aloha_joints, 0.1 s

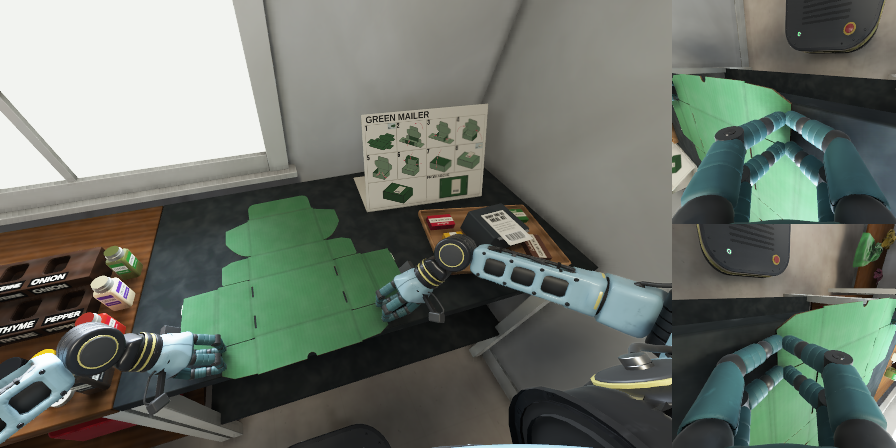R joints 14 69 -43 114 91 -58 -67, 361 -203 18, -1 56 -83, -3 83 56, 0, tips 18 -7 132, 19 5 130, -19 5 130, -19 -7 131. L joints 15 68 -46 118 86 -54 -57, 351 175 18, 2 -56 -83, -2 83 -56, 0, tips 18 7 132, 19 -5 130, -19 -5 130, -19 7 131. Torso joints 711. Base. Head -15 47. Camera 128 -21 611, 66 -18 -73, -26 -97 0
[0.267, 1.195, -0.804, 2.064, 1.500, -0.942, -1.002, 0.00, 0.018, 0.007, 0.132, 0.019, -0.005, 0.130, -0.019, -0.005, 0.130, -0.019, 0.007, 0.131, 0.251, 1.210, -0.743, 1.986, 1.597, -1.004, -1.169, 0.00, 0.018, -0.007, 0.132, 0.019, 0.005, 0.130, -0.019, 0.005, 0.130, -0.019, -0.007, 0.131, 0.711, 0.000, 0.000, 0.000, -0.261, 0.820]

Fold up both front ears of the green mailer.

[0.230, 1.266, -0.786, 2.111, 1.558, -0.906, -1.035, 0.00, 0.018, -0.003, 0.128, 0.019, 0.001, 0.127, -0.019, 0.001, 0.128, -0.019, -0.001, 0.128, 0.215, 1.240, -0.751, 2.087, 1.561, -0.946, -1.073, 0.00, 0.019, 0.003, 0.128, 0.019, -0.001, 0.127, -0.019, -0.001, 0.127, -0.019, 0.000, 0.127, 0.711, 0.000, 0.000, 0.000, -0.260, 0.820]
